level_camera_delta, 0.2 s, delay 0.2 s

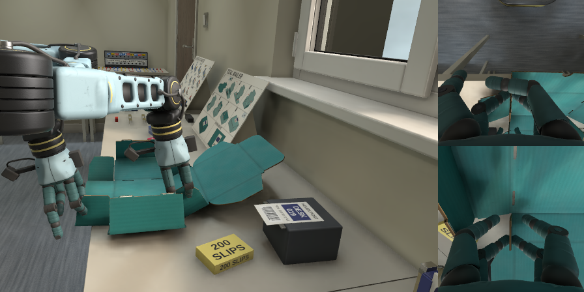R -66 332 664, 19 98 5, -26 0 97, 34, tips 19 -25 131, 19 25 131, -19 6 125, -19 -8 126. L -273 357 612, 23 97 7, -26 0 96, 35, tips 19 -25 104, 19 -75 124, -19 -7 126, -19 7 126. Base. Camera 397, 2 31 95, 100 -6 0

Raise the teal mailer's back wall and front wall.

R473502494497500507500t500500500i500500500m500488493r500512494 L501501501500500500499t500500499i500500500m500512494r500488494 B500500500
